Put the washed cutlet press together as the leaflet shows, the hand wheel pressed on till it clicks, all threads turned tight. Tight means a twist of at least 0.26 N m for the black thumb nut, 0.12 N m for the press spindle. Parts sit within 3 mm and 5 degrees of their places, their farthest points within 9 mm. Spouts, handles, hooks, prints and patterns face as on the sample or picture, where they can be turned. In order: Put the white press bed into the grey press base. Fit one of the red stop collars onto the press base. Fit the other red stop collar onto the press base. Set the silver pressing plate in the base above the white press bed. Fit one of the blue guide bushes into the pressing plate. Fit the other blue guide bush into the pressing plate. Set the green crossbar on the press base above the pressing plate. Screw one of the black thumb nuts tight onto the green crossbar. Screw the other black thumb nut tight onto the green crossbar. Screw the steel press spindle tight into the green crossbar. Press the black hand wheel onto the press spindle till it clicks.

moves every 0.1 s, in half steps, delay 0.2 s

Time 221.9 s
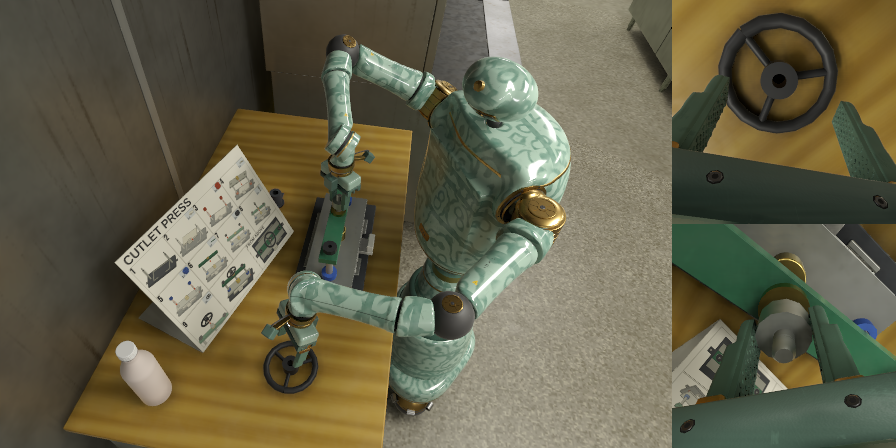C549 R508729469499600501566502425037e510652537 L479751369479597489451499587080e560690359

R502502499500610500500
R502502500500612500500
R502502500500610500500e498504500
R502502500500610500500
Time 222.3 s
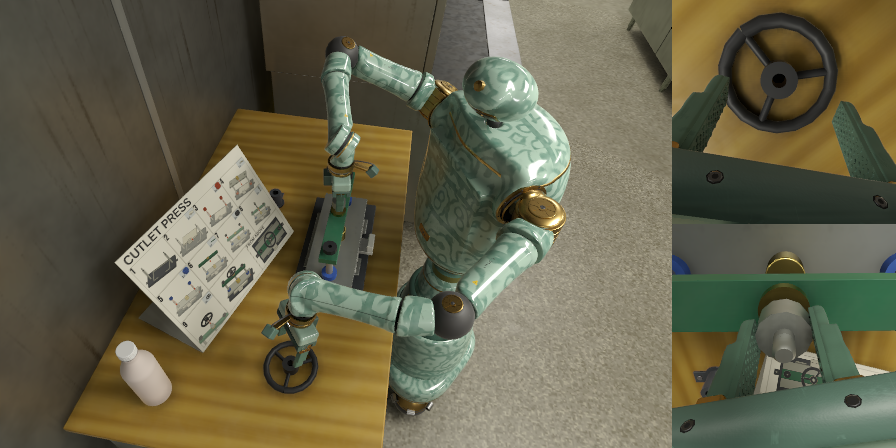C549 R508729469499600501504502400037e509653537 L479751369479597489451499587080e560690359

R502502500500610500500
R502502500500610500500
R502502500500610500500
R502502500500608500500
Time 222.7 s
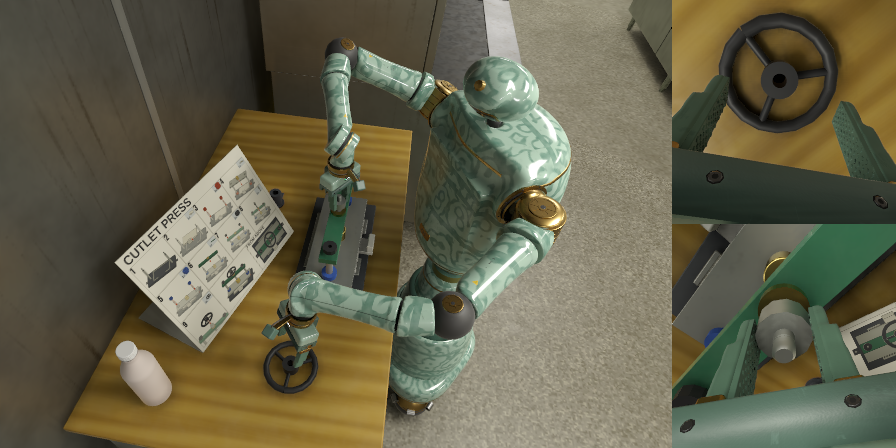C549 R508730469499600502424500435037e509654537 L479751369479597489451499587080e561690359

R502502500500610500500
R504502501500610500500
R504502501500610500500
R504502501500610500500e498508501
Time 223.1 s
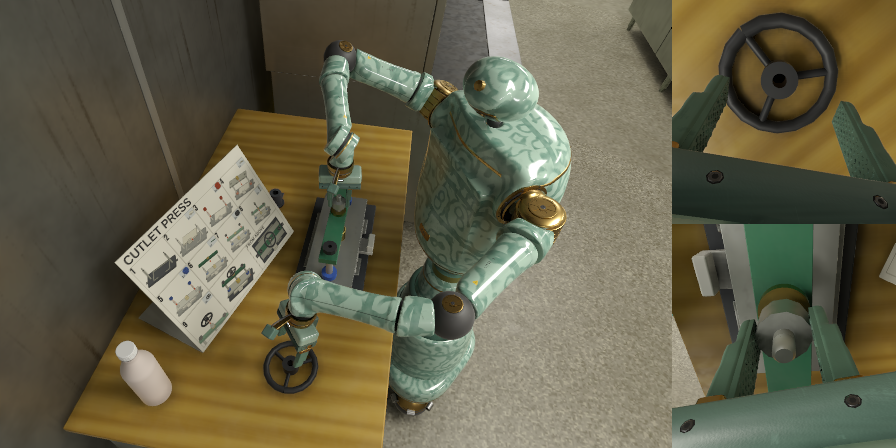C549 R508730469500600502401499511037e508657538 L479751369479597489451499587080e560690359

R504502501500610500500
R504502501500610500500
R504502501500608500500
R504502501500610500500
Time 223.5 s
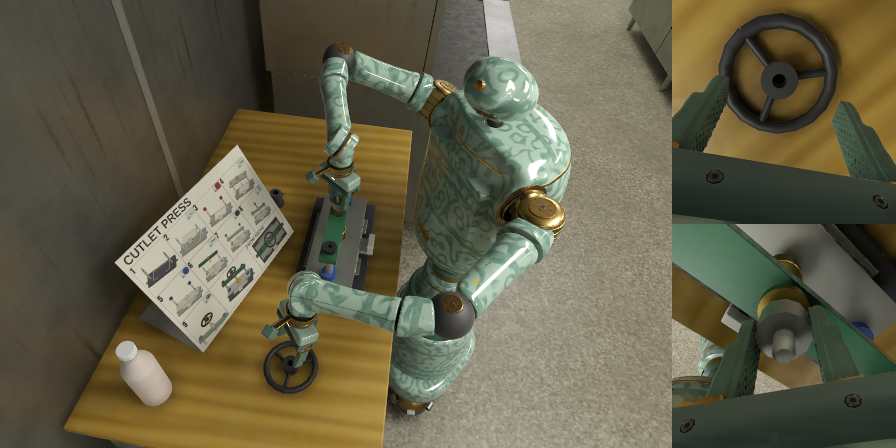C549 R508730469500600501440499580037e507658539 L479751369479597489451499587080e561690359

R504502501500610500500
R504502501500610500500
R504502501500610500500
R504502499500610500500e497510503
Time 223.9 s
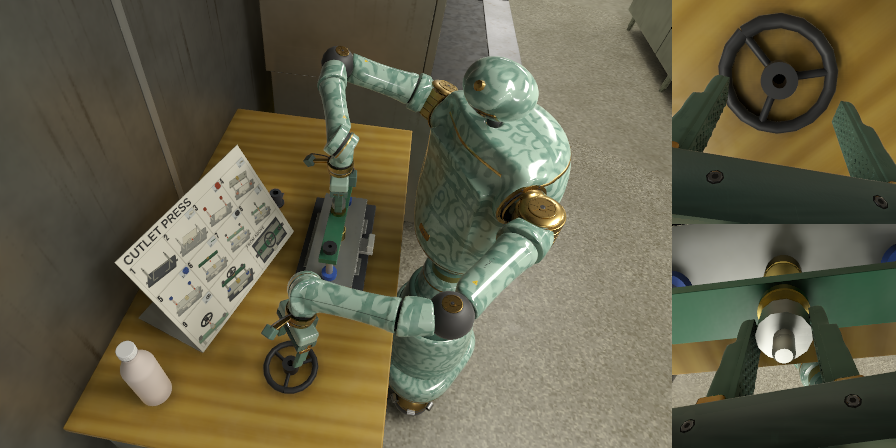C549 R508730469500600501516499599037e506661539 L479751369479597489451499587080e561690359

R504502499500608500500
R504502499500610500500
R504502499500610500500
R504502499500604500500
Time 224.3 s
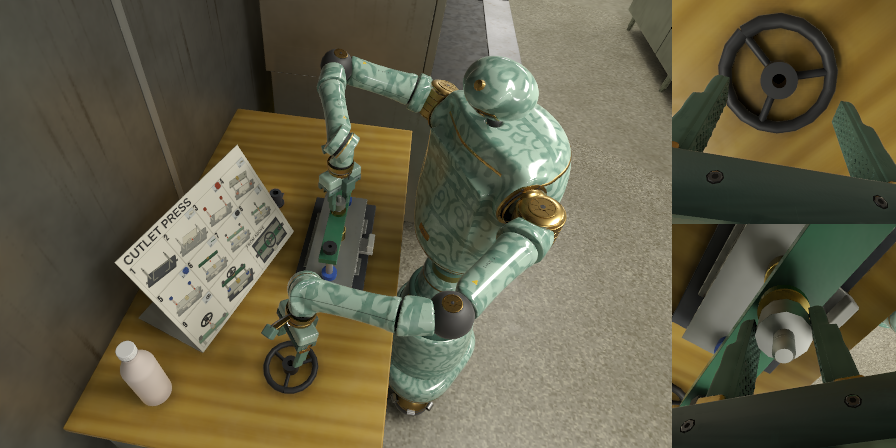C549 R508730469499600501577500564037e506664540 L479751369479597489451499587080e560690359

R504502499500588500500
R502502499500568500500e487582501 Le500502500
R502502500500552500500e486632497
R502502500500534500500e494600499
